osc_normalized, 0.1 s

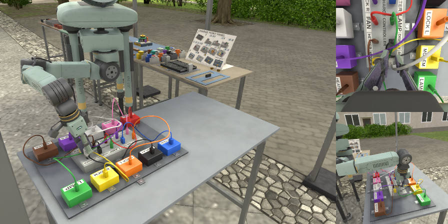R 714 -158 87, -9 24 -97, 94 35 0, 17. Base. Camera 1501 -171 628, -82 34 -46, 37 93 3

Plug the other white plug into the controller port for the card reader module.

[-0.003, 0.005, -0.010, -0.013, -0.010, -0.001, 0.84, 0.000, 0.000, 0.000]
